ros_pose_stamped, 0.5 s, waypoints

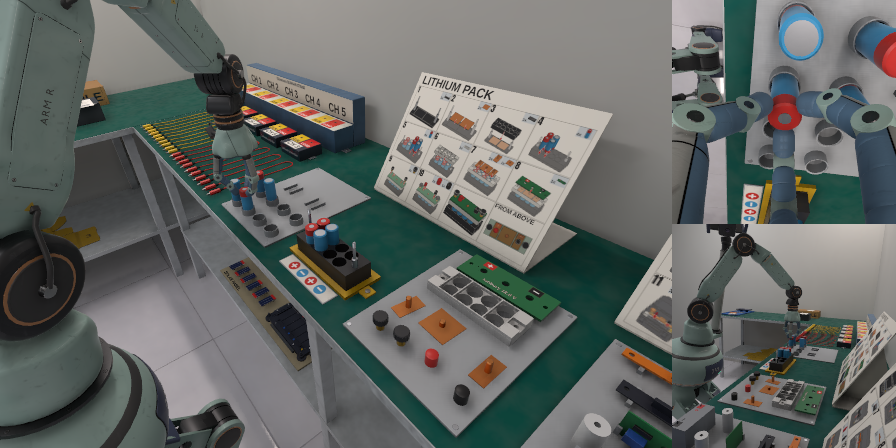R 363 263 69, 0 0 -100, 93 -36 0, 22, tips 0 -18 147, 16 10 146, -17 10 146. Base. Camera 73 -491 490, 48 67 -57, 79 -62 -5
pose: {position: {x: 0.3627, y: 0.2628, z: 0.0686}, orientation: {x: -0.824, y: -0.566, z: 0.003, w: 0.000}}
gripper: {position: 0.0219}
thumb: {thumb_x: 0.0000, thumb_y: -0.0179, thumb_z: 0.1465}
index: {index_x: 0.0163, index_y: 0.0097, index_z: 0.1465}
middle: {middle_x: -0.0173, middle_y: 0.0099, middle_z: 0.1463}
base: {forward: 0.0000, left: 0.0000, turn_left: 0.000}

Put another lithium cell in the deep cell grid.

pose: {position: {x: 0.3655, y: 0.2478, z: 0.1489}, orientation: {x: -0.822, y: -0.569, z: 0.003, w: 0.000}}
gripper: {position: 0.0071}
thumb: {thumb_x: 0.0000, thumb_y: -0.0130, thumb_z: 0.1444}
index: {index_x: 0.0114, index_y: 0.0067, index_z: 0.1439}
middle: {middle_x: -0.0115, middle_y: 0.0071, middle_z: 0.1433}
base: {forward: -0.0001, left: -0.0003, turn_left: 0.000}
